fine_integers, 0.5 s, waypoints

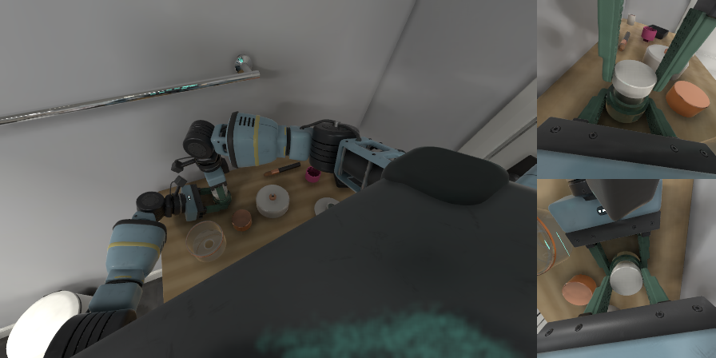R 529 -79 66, 0 0 -100, 100 -6 0, 49. L 529 -74 14, -7 -92 -39, -100 8 0, 61. Base. Head -30 52. Camera 137 -38 581, 53 -31 -79, -50 -86 0
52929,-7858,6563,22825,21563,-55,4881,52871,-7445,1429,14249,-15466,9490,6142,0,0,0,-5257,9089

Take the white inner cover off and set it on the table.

52888,-9103,9702,22922,21452,-48,3935,52895,-7485,1430,14263,-15470,9479,5147,-10,4,-2,-5255,9089
